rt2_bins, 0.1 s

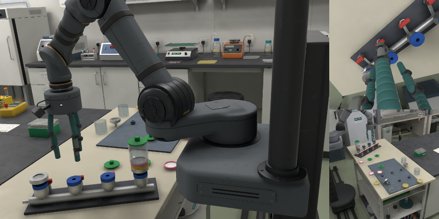R 536 0 151, 1 1 -100, -89 -46 -1, 67. Base. Camera -28 753 564, 30 -90 -31, -95 -30 -6

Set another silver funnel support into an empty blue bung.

0 123 110 127 128 128 117 122 128 128 128
